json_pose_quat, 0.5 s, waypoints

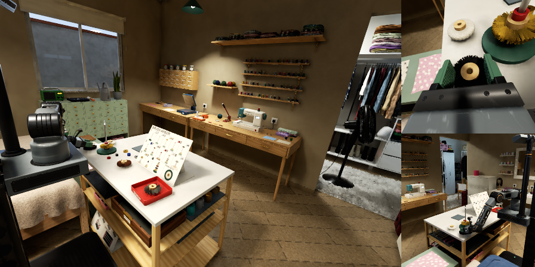R 366 507 834, 93 -3 -36, -3 -100 0, 60. Base. Camera -70 -1037 1428, 72 62 -31, 67 -74 8
{"arm": {"position": [0.366, 0.507, 0.834], "rotation": [0.008, 0.824, -0.012, 0.566], "gripper": 0.060}, "base": [0.000, 0.000, 0.000]}

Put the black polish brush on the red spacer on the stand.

{"arm": {"position": [0.370, 0.507, 0.828], "rotation": [0.007, 0.824, -0.011, 0.567], "gripper": 0.020}}
